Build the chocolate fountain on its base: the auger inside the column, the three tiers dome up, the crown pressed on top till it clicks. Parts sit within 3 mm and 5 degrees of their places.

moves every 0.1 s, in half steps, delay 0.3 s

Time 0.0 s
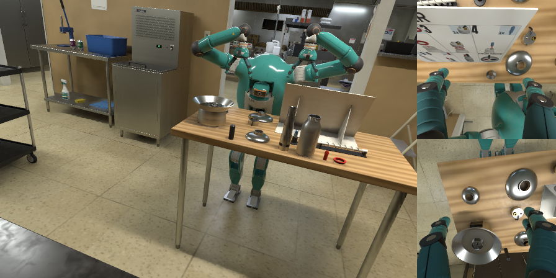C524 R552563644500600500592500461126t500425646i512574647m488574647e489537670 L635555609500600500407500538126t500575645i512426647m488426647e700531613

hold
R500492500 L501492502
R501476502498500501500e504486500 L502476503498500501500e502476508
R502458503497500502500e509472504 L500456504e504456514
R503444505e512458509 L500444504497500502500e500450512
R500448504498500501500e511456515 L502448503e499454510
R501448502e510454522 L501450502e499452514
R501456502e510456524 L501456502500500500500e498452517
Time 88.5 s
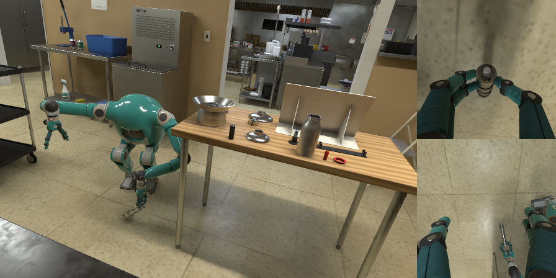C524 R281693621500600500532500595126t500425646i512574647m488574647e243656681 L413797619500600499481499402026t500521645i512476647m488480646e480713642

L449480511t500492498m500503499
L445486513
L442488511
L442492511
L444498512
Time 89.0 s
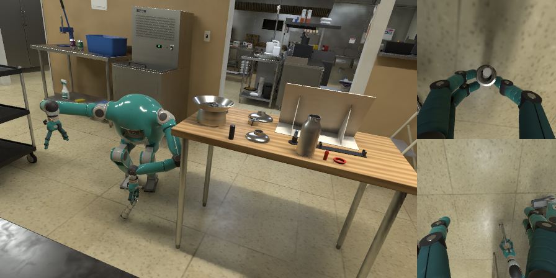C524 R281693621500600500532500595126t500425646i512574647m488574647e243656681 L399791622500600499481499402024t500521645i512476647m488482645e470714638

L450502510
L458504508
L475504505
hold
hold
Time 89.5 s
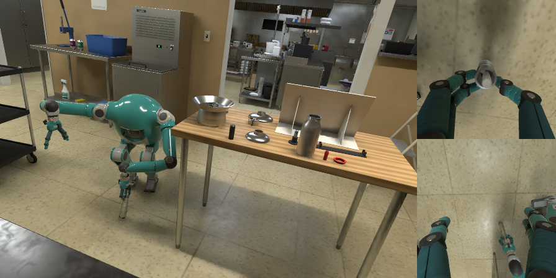C524 R281693621500600500532500595126t500425646i512574647m488574647e243656681 L384789624500600499482500402024t500520645i512476646m488483645e457718636

hold
L492504502
L481504504
L477504504
L479502503
L485502502
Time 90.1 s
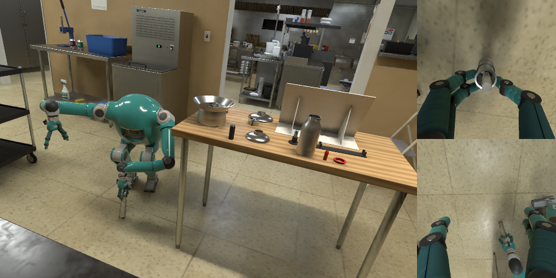C524 R281693621500600500532500595126t500425646i512574647m488574647e243656681 L381789625500600500482500402024t500520645i512476646m488483645e454719635

L496502500
hold
hold
L500502500t500494498i500507499
Lt500498500i500502500
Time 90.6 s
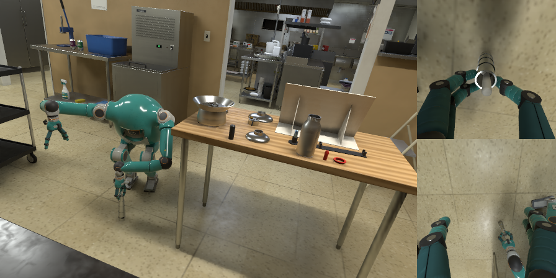C524 R281693621500600500532500595126t500425646i512574647m488574647e243656681 L376789626500600500482500402024t500521645i512476646m488483645e449719635

Lt500501500i500499500m500499500
Lt500502500i500498500m500498500
Lt500503500i500497500m500496500
Lt500504500i500496500m500495500
Lt500511500i500491500m500488501
Li500494500m500488501
hold
Lm500495501
hold
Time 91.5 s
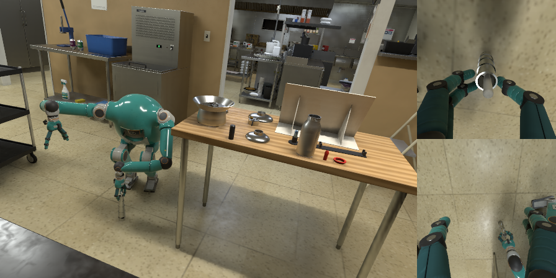C524 R281693621500600500532500595126t500425646i512574647m488574647e243656681 L377789626500600500482500402036t500527646i512470647m488477645e449720636

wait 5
L500498500
L500486500
L502472499
L503466501
L504464500
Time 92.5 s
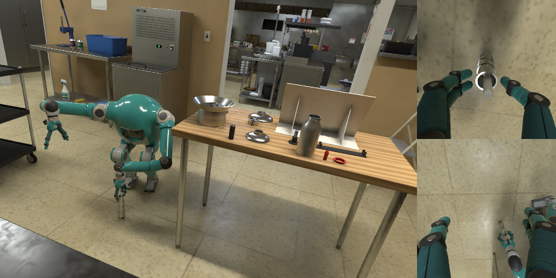C524 R281693621500600500532500595126t500425646i512574647m488574647e243656681 L377789626500600500482500402050t500534646i512467647m488467647e449720635

L507462500
L509464499
L511468498
L508472498e509484488
L504484500502502499500
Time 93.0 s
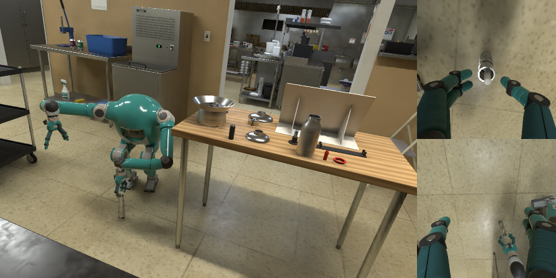C524 R281693621500600500532500595126t500425646i512574647m488574647e243656681 L378780626500600499482499402050t500534646i512467647m488467647e451717633

hold
L500500500500500500500
L500500500
L500502500t500496500i500504500m500504500
L499508494t500495500i500505500m500505500
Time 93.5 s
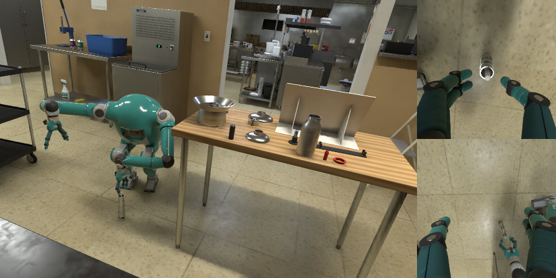C524 R281693621500600500532500595126t500425646i512574647m488574647e243656681 L379774625500600500481500402050t500534646i512467647m488467647e453714631

L499516491t500495500i500505500m500505500
L500522493t500494500i500505500m500505500
L500522496t500494500i500505500m500505500
L499514498t500494500i500505500m500505500
Lt500494500i500505500m500505500
Lt500494500i500505500m500505500
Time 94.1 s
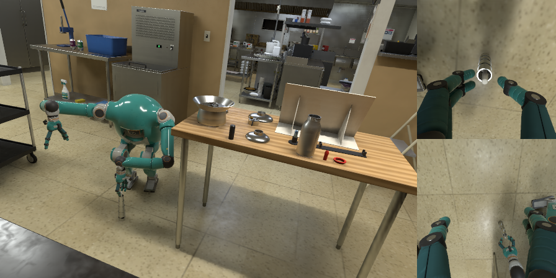C524 R281693621500600500532500595126t500425646i512574647m488574647e243656681 L379778624500600500481500402037t500527646i512473647m488473647e453715632

Lt500494500i500505500m500505500
Lt500494500i500505500m500505500
Lt500495500i500505500m500505500
Lt500495500i500505500m500505500
Lt500495500i500505500m500505500
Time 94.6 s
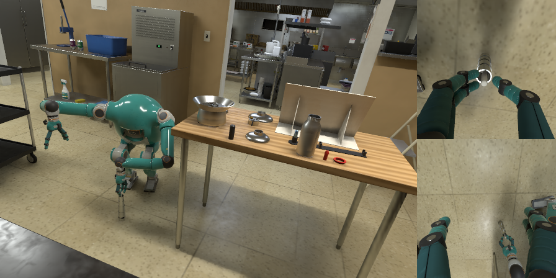C524 R281693621500600500532500595126t500425646i512574647m488574647e243656681 L379779624500600500481500402020t500518646i512480647m488481647e453715632

Lt500495500i500505500m500505500
Lt500495500i500505500m500505500
Lt500494500i500505500m500503500
Lt500500499i500505500m500500499
Li500505500
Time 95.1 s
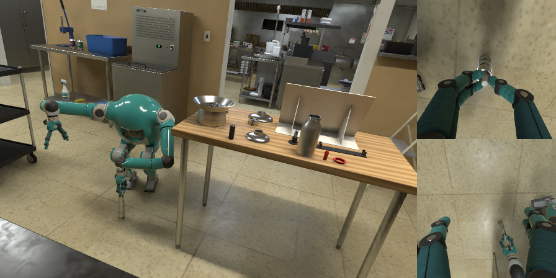C524 R281693621500600500532500595126t500425646i512574647m488574647e243656681 L379779624500600500481500402006t500511646i512487647m488487647e453715632

Lt500497499i500501500m500503499
Lt500493498i500502499m500505499
Lt500490497i500503498m500507498
L500498500t500490496i500505497m500509497
L500486500m500510497
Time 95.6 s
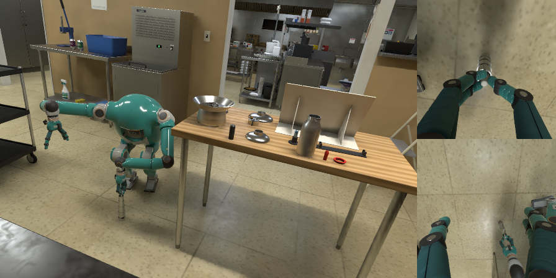C524 R281693621500600500532500595126t500425646i512574647m488574647e243656681 L379779624500600500481500402002t500509646i512493647m488487647e453715632

L500472500
L500464500t500493497m500511496
L502464499
L500464500
L500464500
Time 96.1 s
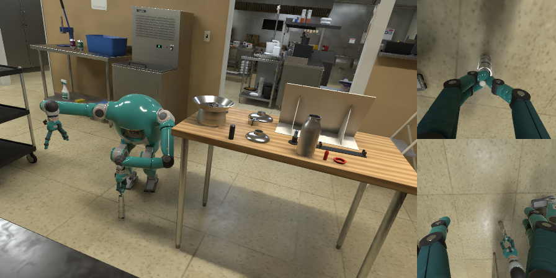C524 R281693621500600500532500595126t500425646i512574647m488574647e243656681 L379774624500600500481500402000t500506645i512496644m488487647e453714631

L500466500
L500470500
L500482500
L500494500
hold
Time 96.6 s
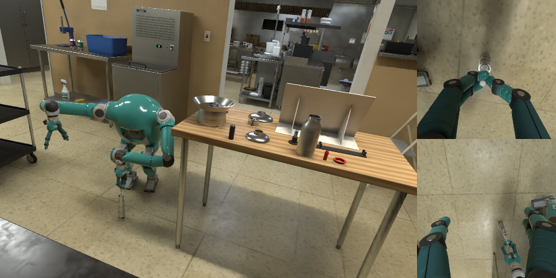C524 R281693621500600500532500595126t500425646i512574647m488574647e243656681 L379766624500600500481500402000t500506645i512496644m488487647e453711629

hold
Rt500508500i500492500m500492500 L500480500
Rt500512500i500488500m500488500 L500460500
Rt500511500i500489500m500489500 L500450500
Rt500509499i500490499m500490499 L501450502e499468478
Rt500507500i500489500m500489500 L501448502e501452469
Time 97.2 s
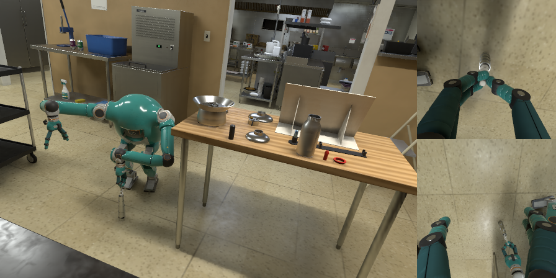C524 R281693621500600500532500595126t500427646i512572647m488572647e243656681 L379763624500600500481500402000t500506645i512496644m488487647e453710628

Rt500506500i500489500m500489500 L500448500e500446468
Rt500506500i500488500m500488500 L500448500e499446470
Rt500507500i500489500m500489500 L502448499e500442472
Rt500507500i500496500m500496500 L501448502e499444475
R504502500t500508500i500495500m500495500 L501448502e498452480
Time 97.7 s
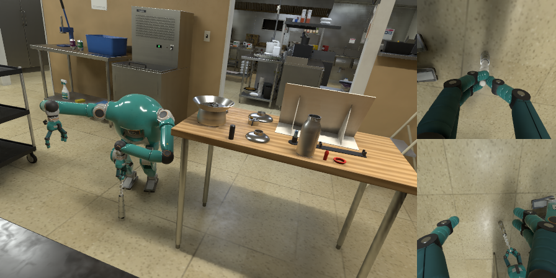C524 R281693621500600500532500595093t500442646i512553647m488553647e243656681 L379749624500600499481499402000t500506645i512496644m488487647e453700622

R519514501500502500500t500509500i500497500m500497500e504474502 L500446500e497452483
R536528502500508500500t500501500i500496500m500496500e504462500 L500448500e497448483
R546536503500512500500t500511499i500487499m500487499e505494485 L500456500e497458488
R552540502500512500500t500502500i500499500m500499500e504540467 L500464500e498470492
R556542500499512498500t500502500i500503500m500503500e505560458 L500468500502500499500e498470492
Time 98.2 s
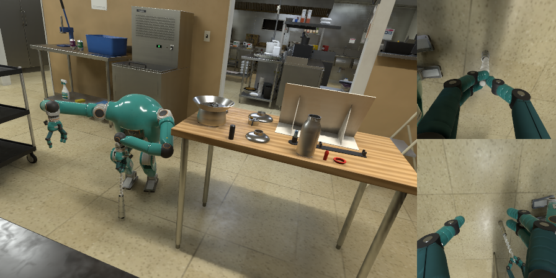C524 R283695621500600500533500594072t500453646i512543647m488543647e244654682 L379734624500600499481499402000t500506645i512496644m488487647e452686616

R570552501497516499500i500506500m500506500e514566448 L501462497e499458491
R587568502498520501500e524572435 L501456495e498456492
R600576504500522500500e534570427 L505460474e507464496
R601576503499524498500e542570429 L510474446
R601576503499524498500e553562428 L513484423
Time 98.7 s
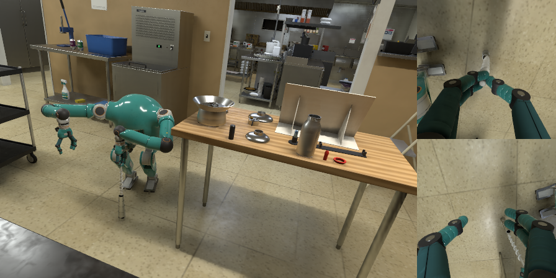C524 R298706622500600500544500590065t500458646i512540647m488540647e246662673 L379724624500600500481500402000t500506645i512496644m488487647e452675613

R603578505499524498500e560568432 L514488409
R603576505499524498500e567560436 L514490406
R601576503501524497500e573562443 L514492406
R601576503499524498500e580568451 L516492405
R601578503499522498500 L515492408
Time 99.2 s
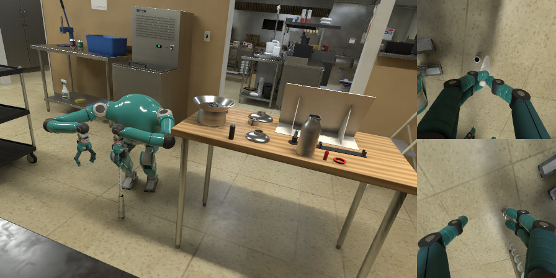C524 R326727623499600500562501578067t500458646i512541647m488541647e259681653 L382717608500600501481501402000t500506645i512496644m488487647e455669612

R601576503499522498500 L512492426
R603576505500524500500 L510494446
R601578506500524500500 L505496469
R598578505499522498500
R581578504499518498500
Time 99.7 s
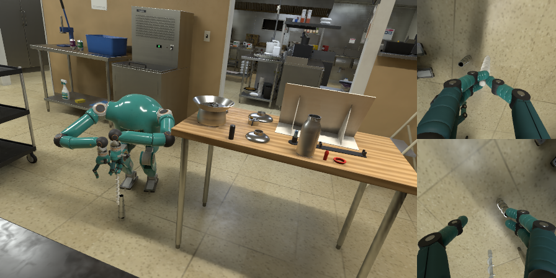C524 R354748624500600500577500563067t500458646i512541647m488541647e282700640 L386715584500600501481501402000t500506645i512496644m488487647e454666612

R557578502499512498500 L500500500
R530568499499506498500 L500500500498500501500
R512554500 Lt500494497m500512495
R502534499499502498500
hold
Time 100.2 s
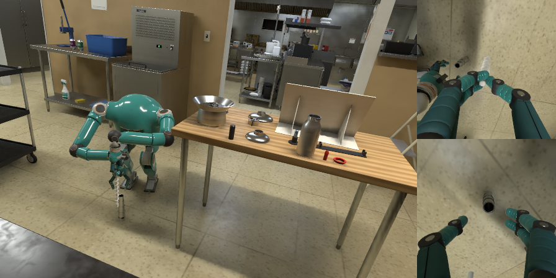C524 R377769625499600500588501548067t500458646i512541647m488541647e304714639 L387714580500600500481500402000t500506645i512496644m488487647e453665612

R498502501
hold
R500500500t500502500i500498500m500498500
R497510499t500505500i500495500m500495500
R492524502
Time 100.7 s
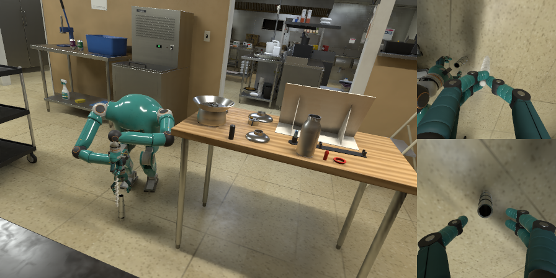C524 R379777625500600500588500547067t500458646i512541647m488541647e305717642 L387714580500600500481500402000t500507645i512496644m488487647e453666612

R490536503t500505500i500495500m500495500
R494538501t500505500i500495500m500495500
R498536501t500505500i500495500m500495500
R500532500t500505500i500495500m500495500
R500522500t500506500i500495500m500495500
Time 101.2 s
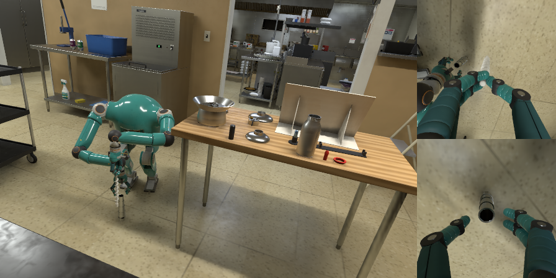C524 R378782626500600500588500547057t500462646i512537647m488537647e305718643 L387714580500600500481500402000t500507645i512496644m488487647e453666612

Rt500506500i500495500m500495500
Rt500506500i500495500m500495500
Rt500506500i500495500m500495500
Rt500506500i500495500m500495500
Rt500506500i500495500m500495500
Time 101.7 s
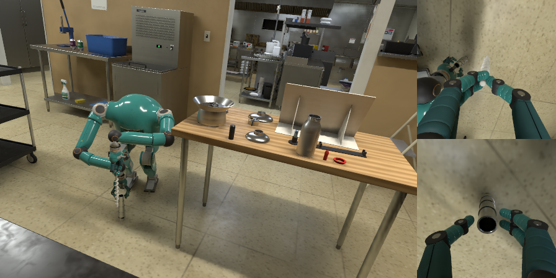C524 R377789626500600500588500547042t500470646i512530647m488530647e305720645 L387714580500600500481500402000t500507645i512496644m488487647e453666612

Rt500506500i500495500m500495500
Rt500501500i500495500m500498500
Ri500495500m500500499
Rt500504498i500499499m500497499
Rt500515495i500494498m500491498
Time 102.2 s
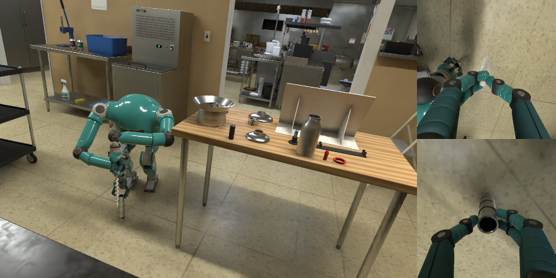C524 R377788626500600500588500547028t500478646i512522647m488524647e305720645 L387714580500600500481500402000t500507645i512496644m488487647e453666612

Rt500521492i500489496m500486496
Rt500519493i500487496m500486496
R500486500m500484495 L500488507
R500464500i500486495 L497470518
R498446501t500519492i500485495m500483495 L495448531
R496438500 L495434540e504450500
R486430499t500522490i500483494m500481493 L496426544e505440501
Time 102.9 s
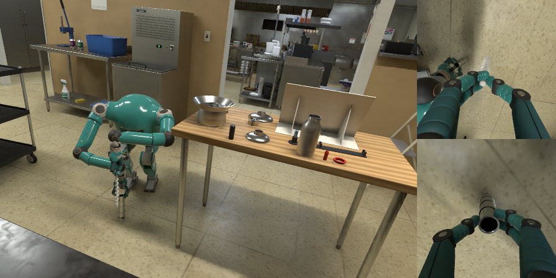C524 R377788626500600500588500547024t500481645i512521646m488524647e305720645 L387714581500600500481500402000t500507645i512496644m488487647e454665612

R475420501t500523489m500480493 L497426546e505434504
R464410502 L495426547502498499500e504432507
R455404503e456450480 L494426545e502430511
R449400504e450430469 L494426545e499436510
R449400504e448412466 L496428544e497448511
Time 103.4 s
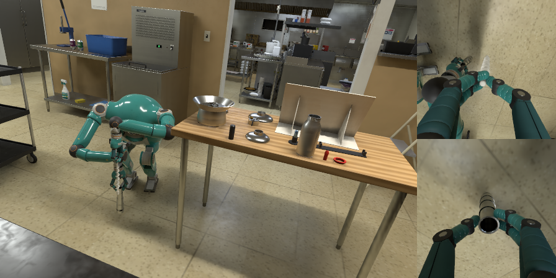C524 R374770626500600499588500547024t500481645i512520646m488524647e300715641 L385696591500600499481499402000t500507645i512496644m488487647e455653612

R451400503e448404470 L496426544
R451400503e450400478 L494424545
R451400503e452406489 L492426546
R449400504e452402498 L495426547
R449400504e451410508 L496428544
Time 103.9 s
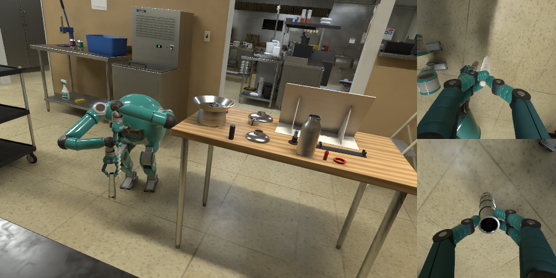C524 R361744627500600499588500547023t500481645i512521646m488524647e287695634 L384676603500600500482500402000t500507645i512496644m488487647e455637615

R451400503e454424516 L493428543
R451400503 L494440538
R451400503e456420528 L498454529
R451402503e462414534 L497474515
R451400503 L499490505
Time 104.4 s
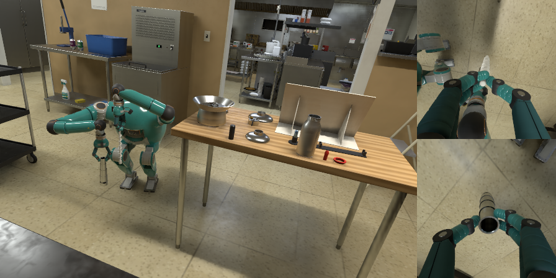C524 R347717628500600500588500547023t500481645i512521646m488524647e273671635 L382656615500600500481500402000t500507645i512496644m488487647e451625618

R449400504e467438538
R451402503e471436545 Le500500500
R452404505501498502500t500522490i500482493e478440541
R454408504e482444541
R463426503500500500500
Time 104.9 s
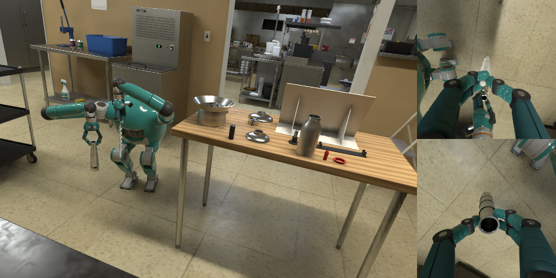C524 R334690629500600500589500546023t500481645i512521646m488524647e263652645 L382649619500600500481500402000t500507645i512496644m488487647e449621620

R473448502
R487472501
R496488500
hold
hold
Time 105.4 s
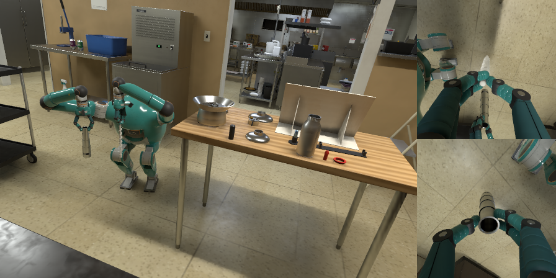C524 R323668630500600500588500547023t500481645i512520646m488524647e258640654 L382649619500600500481500402000t500507645i512496644m488487647e449621620

hold
R500498500 L500498500
R500494500 L500494500
R500486500e505500493 L501488502e495496499
R500478500e506498490 L499480503e495492499
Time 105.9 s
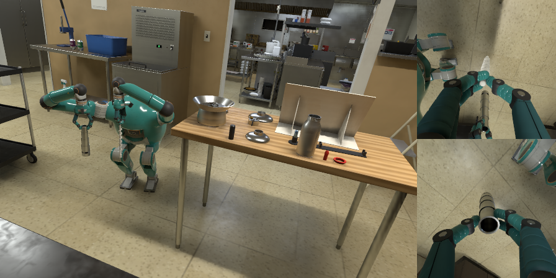C524 R322667630500600500588500547023t500481645i512520646m488524647e258639654 L382649619500600500481500402000t500507645i512496644m488487647e449621620

R500472500e507488491 L498472501e494484501
R500466500e505478497 L500466500e496474505
R499460503e504466502 L501460502e495468507
R501452502e506458506 L499452503e494462510
R501446502e507454505 L499446503497500499500e494456513
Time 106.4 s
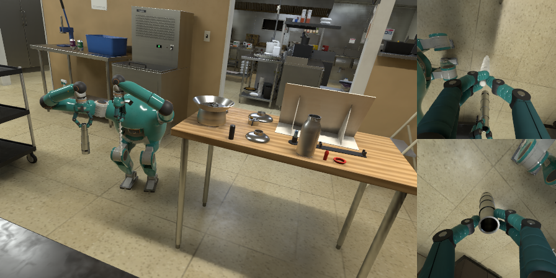C524 R322662630500600500588500547023t500481645i512520646m488524647e259637652 L381644619500600500481500402000t500507645i512496644m488487647e448618620

R501446502e505452509 L501446502e497452515
R499452503e503454510 L501454502e499456514
R500460500498500501500e503462510 L500462500e502462511
R500462500e502462508 L500464500e501462509
R500456500e503456510 L498456501e500456512
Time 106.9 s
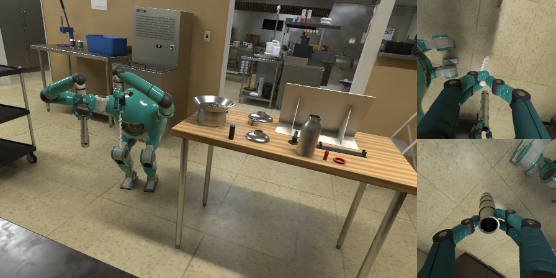C524 R322650630500600500588500547023t500481645i512520646m488524647e261627654 L382632620500600499481499402000t500507645i512496644m488487647e447608623

R501454502e502454511 L499454503e501454513
R500454500e503454510 L500456500e501454513
R500458500e503458510 L500460500e503458512
R500460500e502462508 L500462500e502460511
R500458500e503460510 L500458500e500458512
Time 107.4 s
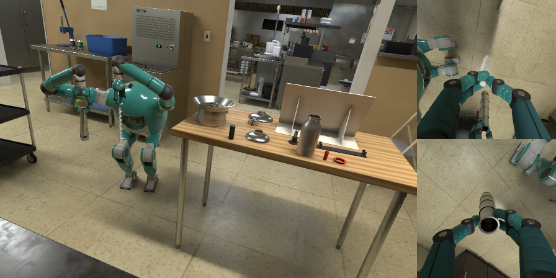C524 R322638630500600499588501547023t500481645i512520646m488524647e261615657 L382620620500600499481499402000t500507645i512496644m488487647e447596627

R500460500e502462508 L500460500e502458511
R500458500e502460508 L500460500e502458511
R500454500e503456510 L500456500498500501500e502456511
R500456500e502456508 L500456500e501454513
R500464500e502464508 L500464500e502460511
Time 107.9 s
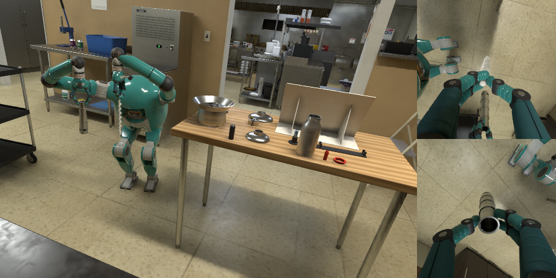C524 R322626630500600499588501547023t500481645i512520646m488524647e262602659 L382608620500600499481499402000t500507645i512496644m488487647e447583630

R500464500e501466506 L500466500e501462509
R500456500e502458508 L500458500e497458511
R500462500e503464505 L500464500e498462508
R500462500t500521491m500479493e503464505 L500464500e498462508
R500464500e503464505 L499464498e498462508
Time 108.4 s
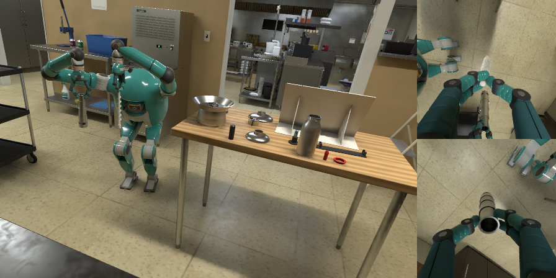C524 R322616630500600499588501547023t500481645i512520646m488524647e263593661 L382599620500600499481499402000t500507645i512496644m488487647e447574633

R500462500e503464505 L500464500e498464508
R500466500e503468505 L500468500e499466505
R500460500e503462505 L502462499e497460506
R500460500e503460505 L499460498e498458508
R500458500e503460505 L500458500e498460508
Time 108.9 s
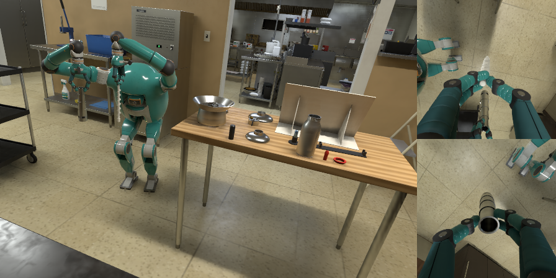C524 R322606630500600499588501547024t500481645i512520646m488523647e264583663 L382589620500600498481498402000t500507645i512496644m488487647e446563635

R502460499e503462505 L500460500e497462506
R502460499e502462503 L500462500e499462505
R500458500e503458505 L500460500e498458508
R499458498e501460506 L500460500e498460508
R500460500e503462505 L500460500e497462506
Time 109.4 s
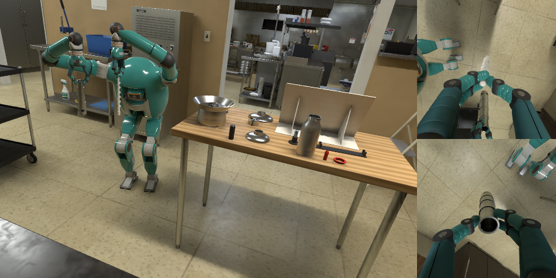C524 R322596630500600499588501547023t500481645i512520646m488523647e265572664 L382578620500600499481499402000t500507645i512496644m488487647e446553637

R500460500e502462503 L500462500e497462506
R500460500e503462505 L500462500e497460506
R500462500e502462503 L500462500e497460506
R500458500e503460505 L500458500e498458508
R500458500e503460505 L500460500e498458508
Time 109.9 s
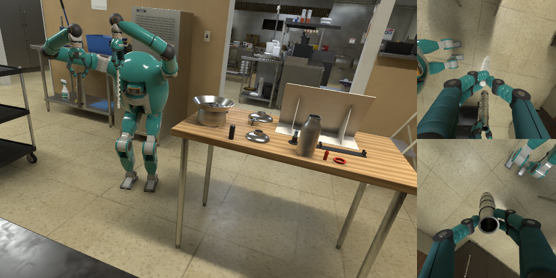C524 R322585630500600499588501547023t500481645i512520646m488523647e266561665 L382567620500600499481499402000t500507645i512496644m488487647e445542639

R501462502e503464505 L500464500e498460508
R500462500e501464506 L500464500e498460508
R500464500e503464505 L500464500e498460508
R500468500e501466506 L500468500e501460509
R500474500e501468509 L500476500e502464508
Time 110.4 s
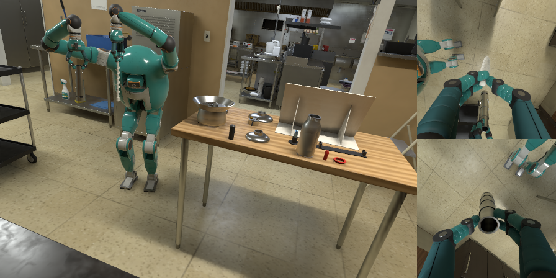C524 R322574630500600499588501547023t500481645i512520646m488523647e266551666 L381557620500600499481499402000t500507645i512496644m488487647e445531641

R500482500e500476507 L500484500502500499500e501478506
R500488500502500499500e500488504 L499490498e496484505
R500498500 L501500497e498496501
Le501496502
hold
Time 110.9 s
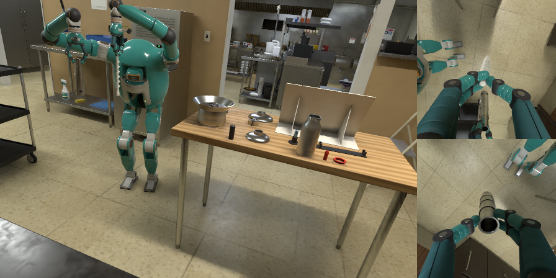C524 R322567630499600499588501547023t500481645i512520646m488523647e267542668 L381549620500600499481499402000t500507645i512496644m488487647e445522644

R500496500
hold
R500496500
R501484502e501488502 L501486502e499492503
R502466503497500499500e502470508 L500466504498500501500e496472509
